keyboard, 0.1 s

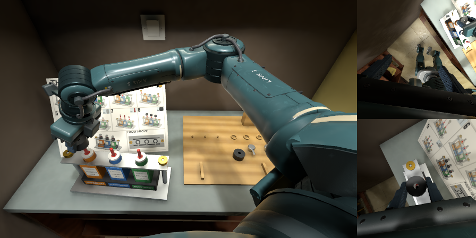R -276 352 307, -40 91 12, 27 -1 96, 42. L -381 6 17, 0 100 0, 82 0 58, 110. Base. Head -35 41. Camera 548, 0 66 75, 100 0 0

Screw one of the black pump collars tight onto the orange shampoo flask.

R> d1 f2 x9
